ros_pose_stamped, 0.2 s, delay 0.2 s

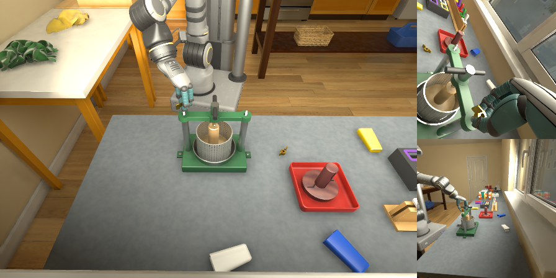R 448 80 214, 0 0 -100, 66 75 0, 10, tips 13 26 105, 18 49 105, 3 49 105. Base. Camera 868 257 576, -65 -17 -74, -25 97 0
pose: {position: {x: 0.4483, y: 0.0802, z: 0.2136}, orientation: {x: 0.351, y: 0.936, z: -0.001, w: 0.003}}
gripper: {position: 0.0103}
thumb: {thumb_x: 0.0134, thumb_y: 0.0258, thumb_z: 0.1046}
index: {index_x: 0.0179, index_y: 0.0486, index_z: 0.1047}
middle: {middle_x: 0.0030, middle_y: 0.0487, middle_z: 0.1052}
base: {forward: 0.0000, left: 0.0000, turn_left: 0.000}

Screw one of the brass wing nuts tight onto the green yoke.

pose: {position: {x: 0.4495, y: 0.0817, z: 0.1999}, orientation: {x: 0.310, y: 0.950, z: -0.012, w: 0.023}}
gripper: {position: 0.0000}
thumb: {thumb_x: 0.0134, thumb_y: 0.0341, thumb_z: 0.1024}
index: {index_x: 0.0177, index_y: 0.0454, index_z: 0.1037}
middle: {middle_x: 0.0037, middle_y: 0.0431, middle_z: 0.1025}
base: {forward: 0.0000, left: 0.0001, turn_left: 0.000}
